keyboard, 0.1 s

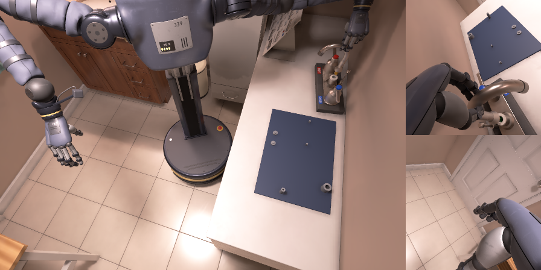R -494 688 351, 0 100 0, 21 0 -98, 96, tips 15 -12 123, 21 106 124, 4 106 125, -13 107 122, -28 104 102. L 552 730 820, 1 100 -1, 20 1 98, 15, tips 15 -32 124, 24 -62 125, 6 -63 125, -10 -43 56, -22 -42 51. Base. Camera 1011, -7 87 48, 100 8 0

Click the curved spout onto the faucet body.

L> f3 x15
